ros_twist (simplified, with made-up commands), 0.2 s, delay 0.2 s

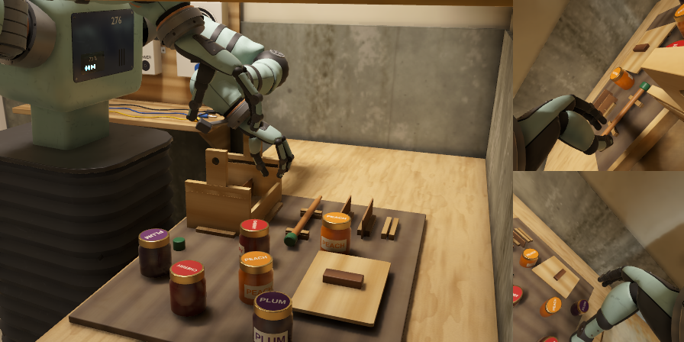R 508 -258 1094, 0 0 -100, 100 0 0, 81, tips 13 -10 103, 20 89 104, 5 90 105. L 454 38 914, 12 13 -98, -99 -9 -14, 18, tips 13 -24 104, 20 -55 105, 5 -54 105. Base. Camera 858 -893 1272, -40 85 -33, 90 43 0

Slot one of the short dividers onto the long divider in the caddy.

right_twist: {linear: {x: 0.000, y: 0.000, z: 0.000}, angular: {x: 0.00, y: 0.00, z: 0.00}}
right_gripper: {position: 0.081}
right_thumb: {thumb_x: 0.000, thumb_y: 0.000, thumb_z: 0.000}
right_index: {index_x: 0.000, index_y: 0.000, index_z: 0.000}
right_middle: {middle_x: 0.000, middle_y: 0.000, middle_z: 0.000}
left_twist: {linear: {x: 0.233, y: 0.018, z: -0.020}, angular: {x: 0.33, y: 0.04, z: -0.02}}
left_gripper: {position: 0.018}
left_thumb: {thumb_x: 0.000, thumb_y: 0.000, thumb_z: 0.000}
left_index: {index_x: 0.000, index_y: 0.000, index_z: 0.000}
left_middle: {middle_x: 0.000, middle_y: 0.000, middle_z: 0.000}
cmd_vel: {linear: {x: 0.000, y: 0.000}, angular: {z: 0.00}}
